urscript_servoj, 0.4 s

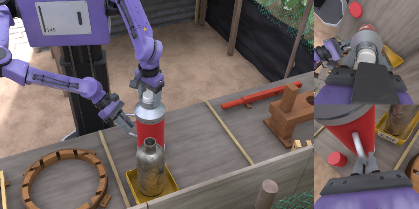R joints 77 -1 71 84 29 37 45, 452 239 108, 34 66 -67, 89 -46 0, 15. L joints 151 -10 -18 109 38 -56 122, 475 321 266, 0 0 -100, 71 70 0, 57. Torso joints 804. Camera 1413 299 1110, -73 4 -68, 6 100 -1
servoj([1.3486, -0.0248, 1.2372, 1.4688, 0.5108, 0.6530, 0.7787]) # right
rq_move(216) # right
servoj([2.6409, -0.1675, -0.3173, 1.9005, 0.6592, -0.9787, 2.1269]) # left
rq_move(100) # left
set_torso([0.804])

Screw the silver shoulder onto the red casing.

servoj([1.3494, -0.0259, 1.2368, 1.4681, 0.5124, 0.6534, 0.7776]) # right
rq_move(255) # right
servoj([2.6623, -0.0932, -0.2700, 1.8996, 0.5350, -0.9521, 1.8160]) # left
rq_move(127) # left
